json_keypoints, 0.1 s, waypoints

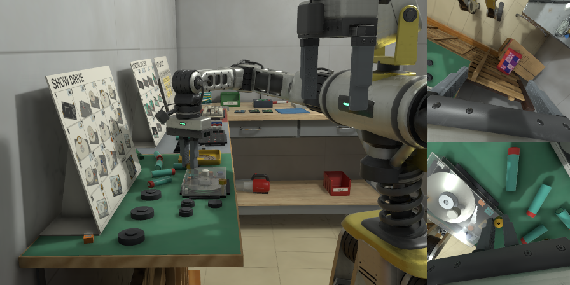R 382 -313 1055, 0 0 -100, 67 -74 0, 16. L 310 240 1284, 0 0 -100, 0 100 0, 110. Base. Camera 608 734 1348, -26 -94 -22, -96 27 -2
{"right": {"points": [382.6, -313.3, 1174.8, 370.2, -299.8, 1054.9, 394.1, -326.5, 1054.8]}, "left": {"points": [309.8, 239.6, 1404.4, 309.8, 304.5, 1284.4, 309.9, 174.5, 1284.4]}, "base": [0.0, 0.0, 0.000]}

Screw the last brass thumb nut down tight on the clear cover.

{"right": {"points": [382.5, -313.4, 1174.9, 381.8, -298.6, 1054.9, 381.9, -327.4, 1054.9]}, "left": {"points": [309.9, 239.8, 1404.2, 309.9, 304.8, 1284.2, 310.1, 174.8, 1284.2]}}
